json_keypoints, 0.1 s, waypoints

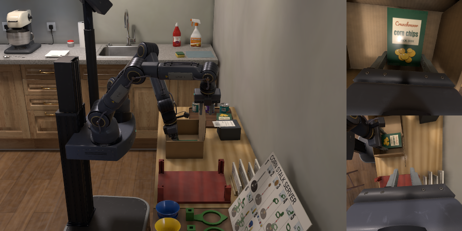R 559 -290 288, -3 37 -93, 100 8 0, 32. L 423 -115 30, 26 2 -97, 8 -100 0, 88. Base. Camera 527 -1899 938, -6 92 -39, 100 7 0
{"right": {"points": [563.3, -335.0, 398.9, 533.4, -292.5, 287.7, 585.2, -288.1, 287.6]}, "left": {"points": [391.5, -117.4, 145.9, 427.1, -168.3, 30.0, 418.6, -60.9, 30.2]}, "base": [0.0, 0.0, 0.000]}

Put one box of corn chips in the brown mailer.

{"right": {"points": [563.3, -334.7, 399.1, 533.4, -292.3, 287.8, 585.2, -287.9, 287.7]}, "left": {"points": [392.3, -116.7, 147.1, 428.2, -178.6, 31.0, 418.1, -49.2, 31.4]}, "base": [0.5, 0.5, 0.000]}
